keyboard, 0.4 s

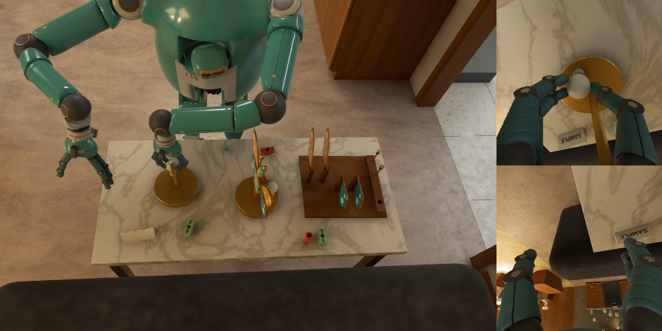R -426 1041 544, -10 91 -41, 98 3 -18, 126, tips 0 -75 146, 12 74 147, -12 74 147. L -187 1112 639, 0 100 0, 94 0 -34, 29, tips 0 24 146, 12 -23 147, -12 -22 146. Base. Camera 1193, 5 86 50, 100 -6 0

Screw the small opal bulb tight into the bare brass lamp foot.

L> q42 z6 thumb 0 2 0 index 0 -2 0 middle 0 -2 0
